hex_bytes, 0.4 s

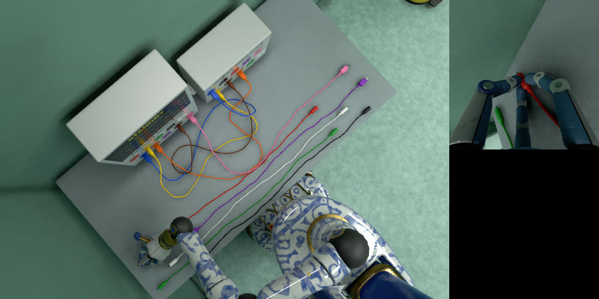R -295 1261 -307, -61 58 -54, 43 81 39, 11, tips 0 -13 147, 13 2 146, -13 2 146. Base. Camera 1274, 0 100 8, 100 0 0

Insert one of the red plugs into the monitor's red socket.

7FD7F57F0800800800FFF80083B7CE76B7A97BC8967B57BC800800800
